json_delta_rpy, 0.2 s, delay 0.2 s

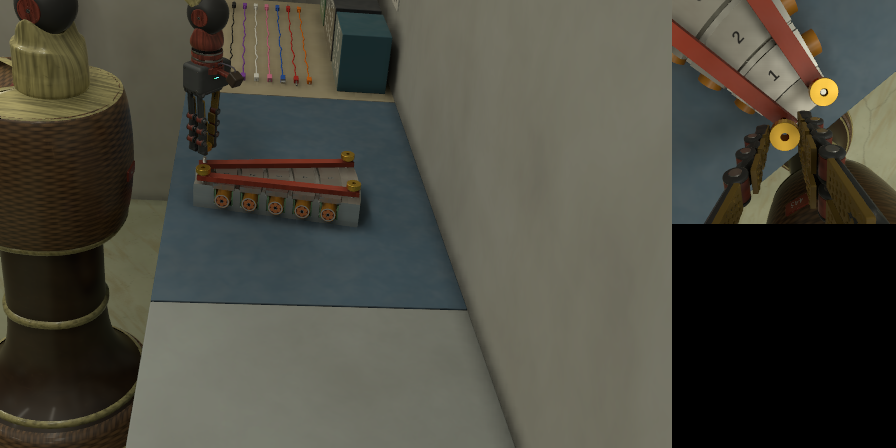R 386 -101 123, 0 0 -100, -55 -83 0, 27. Base. Camera 657 -1738 935, 1 86 -51, 99 4 10

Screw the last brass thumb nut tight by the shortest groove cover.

{"arm": {"position": {"x": -0.5, "y": -0.1, "z": -4.4}, "grip": 0.15}}
